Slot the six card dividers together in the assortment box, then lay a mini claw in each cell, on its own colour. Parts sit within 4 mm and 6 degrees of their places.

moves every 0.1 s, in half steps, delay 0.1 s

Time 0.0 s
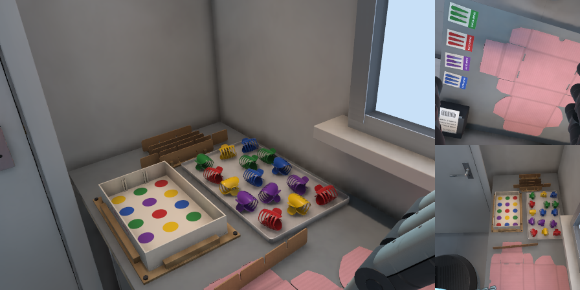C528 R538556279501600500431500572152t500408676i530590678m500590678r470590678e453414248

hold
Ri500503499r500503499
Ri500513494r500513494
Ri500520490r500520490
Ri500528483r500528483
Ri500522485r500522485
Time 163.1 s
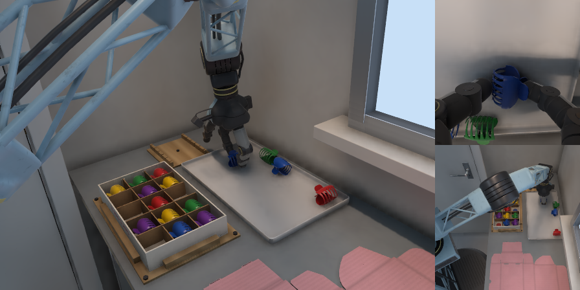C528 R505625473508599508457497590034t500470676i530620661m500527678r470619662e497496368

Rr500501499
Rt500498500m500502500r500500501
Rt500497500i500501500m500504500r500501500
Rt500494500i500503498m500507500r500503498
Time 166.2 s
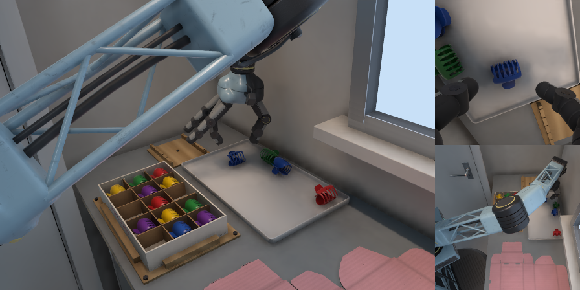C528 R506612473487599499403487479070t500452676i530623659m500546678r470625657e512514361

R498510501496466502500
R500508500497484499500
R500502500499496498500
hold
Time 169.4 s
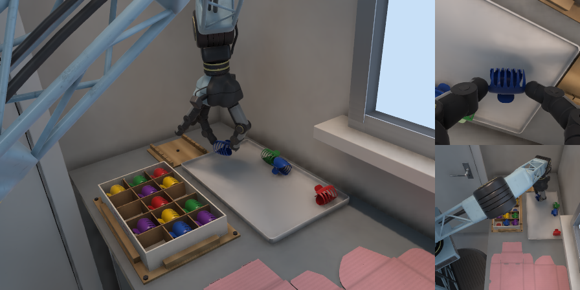C528 R496608463501600504425498566044t500464676i530620662m500531678r470623659e500489356

R478498471501582497500e452452502
R478498471499584498500e449454506
R478498471499586498500e448456508
R477500471498586496500e445460512
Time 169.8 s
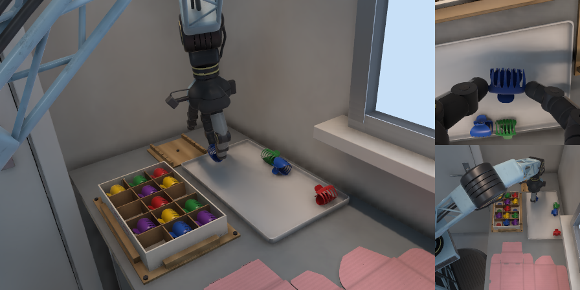C528 R492608457505600503476498597044t500464676i530620662m500531678r470623659e490479356

R477500471498588496500e445464512
R478500471498590496500e447468511
R478500471498592496500r500499501e450472512
R478500469496592497500
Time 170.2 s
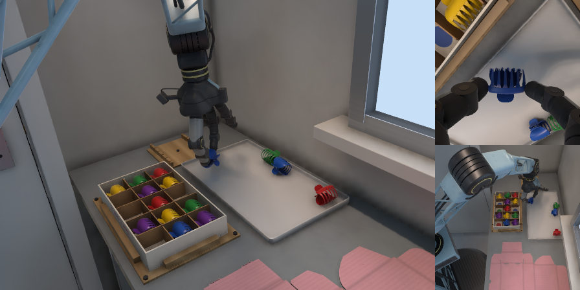C528 R487608451507600499539498592043t500464676i530620662m500531678r470623659e479471359

R475498468496594497500
R475498468496596497500
R475500468497598499500e462482506
R477500467497600499500e470484502
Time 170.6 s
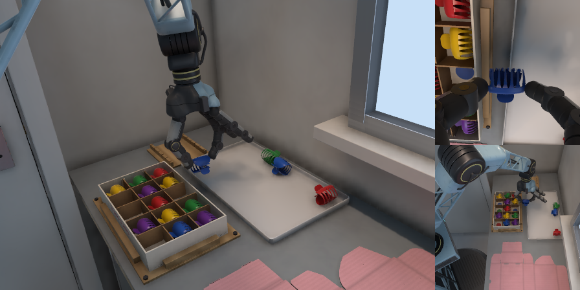C528 R482608445506600493588498547043t500464676i530620662m500531678r470622659e468466361

R477500464496602500500e470484499
R475498463496606500500e469482496
R473500464496608500500
R475502463496606502500
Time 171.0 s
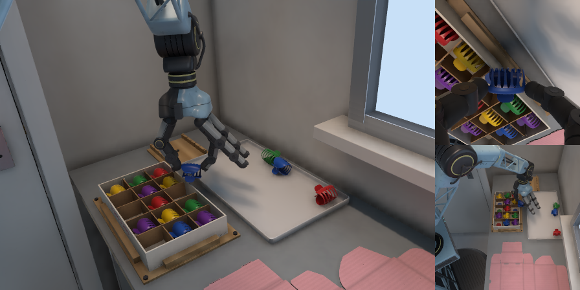C528 R477608437498599489597499474043t500464676i530620662m500531678r470622659e462462361

R477502467496596502500
R483504475498570501500
R491504487500542500500
R496504493499518503500
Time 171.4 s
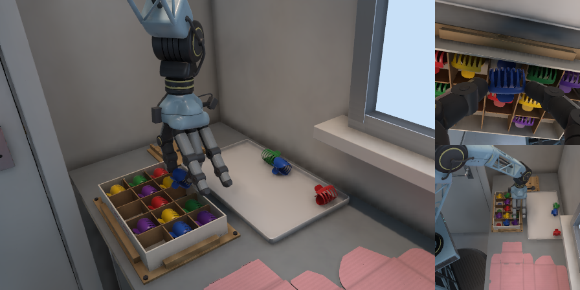C528 R472609431490599492560499420043t500464676i530620662m500531678r470622659e455458359

hold
R500500500500500500500
hold
hold
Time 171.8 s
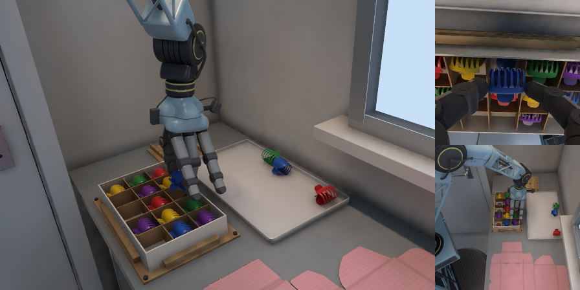C528 R472609430489599492553499415043t500464676i530620662m500531678r470622659e455458358

R502500499
hold
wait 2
R500504500499502498500
R498518501498502496500
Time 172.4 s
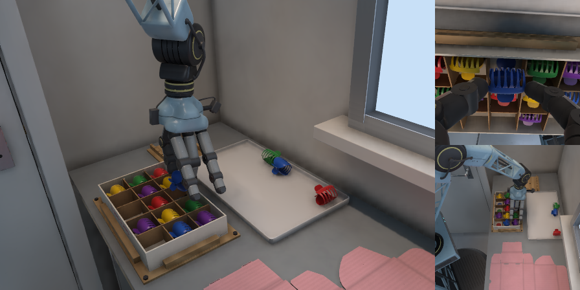C528 R472609430489599492553499415043t500464676i530620662m500531678r470622659e455458358

R498532501e508514516
R500534500e513514516
R502526499e509510513
R500514500e504504507
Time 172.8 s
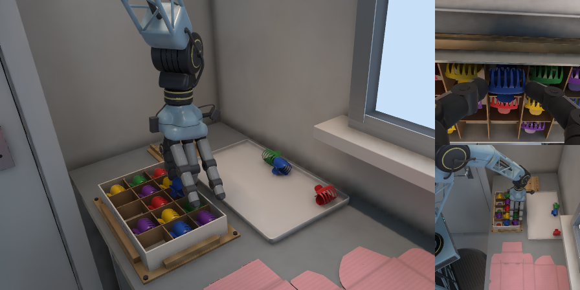C528 R472614430490599491552498415043t500464676i530620662m500531678r470622659e456460362

Re501502502
hold
hold
hold
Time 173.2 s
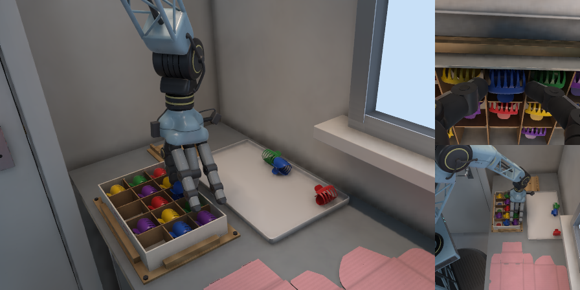C528 R472616430490599492552498415043t500464676i530620662m500531678r470622659e457461363

hold
hold
R500498500i500502499m500499500
Rt500501500i500501500m500499500
R500498500t500499500m500501500
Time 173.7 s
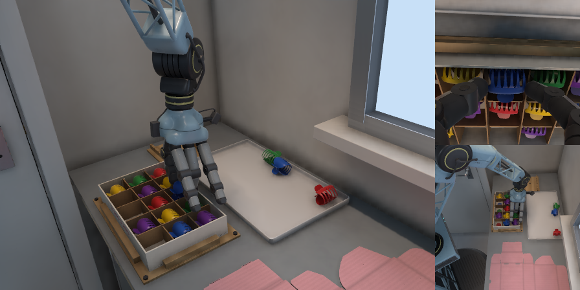C528 R472616430490599492552498415044t500464676i530620661m500531678r470622659e457461362

hold
Rt500498500i500499501m500501500
R500498500t500498500m500502500
R500488500t500496500i500501499m500505500r500501499
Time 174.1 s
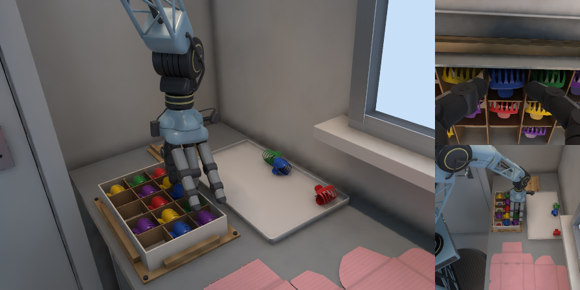C528 R472616430490599492552498415046t500463676i530620661m500532678r470622659e457461362

R505478502502494499500t500493500i500503497m500508500r500502498
R517476507502468499500t500490500i500504496m500510500
R532482515502440499500m500509500r500503497
R546492524503416501500e539516498
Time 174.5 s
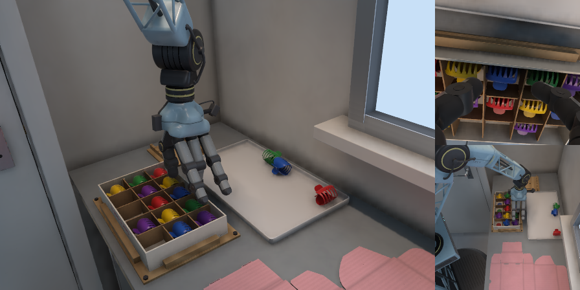C528 R474612431492599491564498423062t500456676i530619662m500541678r470621660e456460361

R551498526504404500500i500503497r500504496e550522497
R554500527505400502500
R551500526504400503500i500503497r500505496
R551500526504402503500i500507494
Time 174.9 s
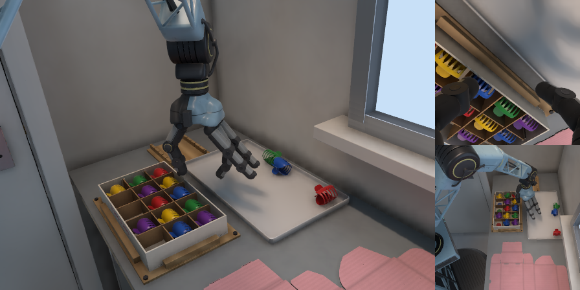C528 R485611437498600491598500481069t500453676i530618663m500545678r470621660e465464360

R553500525504404503500r500503497
R550500524504406503500i500508493e555526485
R549500522504408503500i500503497
R549500522502410504500
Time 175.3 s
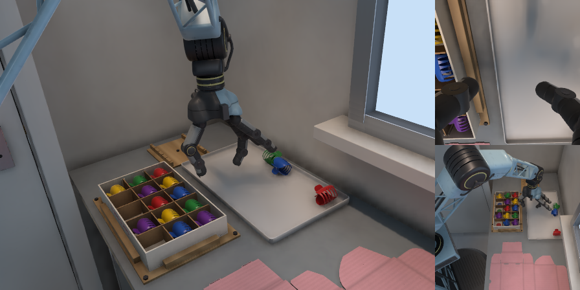C528 R495611442503600493587501549069t500453676i530625657m500545678r470625657e476469359

R547500521500410504500
R546500524500412504500e555536485
R547502521502414504500e557538485
R547500521502414504500e553540485
